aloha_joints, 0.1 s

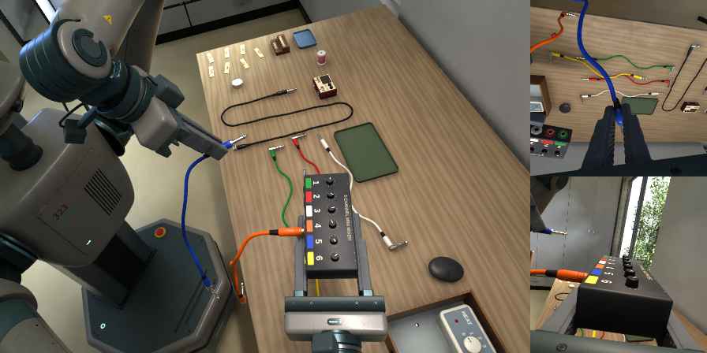R joints 93 19 -75 51 -11 79 -77, 696 37 1078, -34 94 0, 94 34 2, 70. L joints 150 12 -105 89 125 -108 -62, 491 81 1147, 27 37 -89, -79 62 2, 11. Torso joints 452. Camera 777 -232 1601, -33 50 -80, 91 38 -14
[2.625, 0.206, -1.835, 1.560, 2.178, -1.879, -1.078, 0.09, 1.630, 0.329, -1.305, 0.891, -0.186, 1.377, -1.337, 0.55, 0.452]

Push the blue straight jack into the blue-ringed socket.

[2.576, 0.131, -1.784, 1.435, 2.092, -1.841, -1.287, 0.00, 1.630, 0.330, -1.305, 0.892, -0.185, 1.376, -1.336, 0.47, 0.453]
